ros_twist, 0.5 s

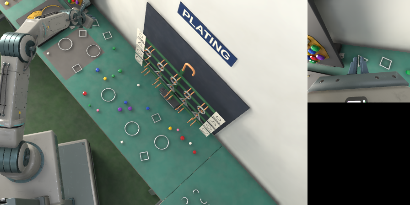R 721 -366 59, 43 -45 -79, -73 -68 -1, 8. Base. Camera -181 -359 1485, 28 -15 -95, -21 -97 9

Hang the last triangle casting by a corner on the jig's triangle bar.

twist: {linear: {x: 0.009, y: 0.001, z: -0.015}, angular: {x: 0.01, y: 0.01, z: -0.03}}
gripper: {position: 0.009}
cmd_vel: {linear: {x: 0.000, y: 0.000}, angular: {z: 0.000}}
